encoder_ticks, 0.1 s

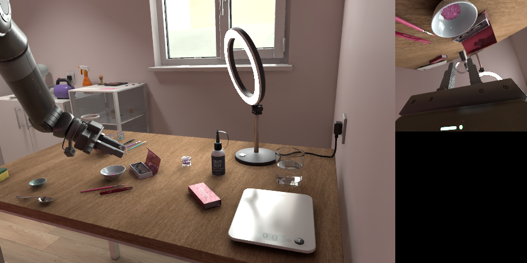R joints -81 53 1 82 -63 72 -41, 336 614 97, 82 -21 -53, 31 95 10, 30. Camera 251 -243 393, 35 89 -29, 92 -38 -4
1129,2650,2054,2986,1326,2863,1585,30

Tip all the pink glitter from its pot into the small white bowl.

1197,2597,2089,3026,1386,2797,1572,27
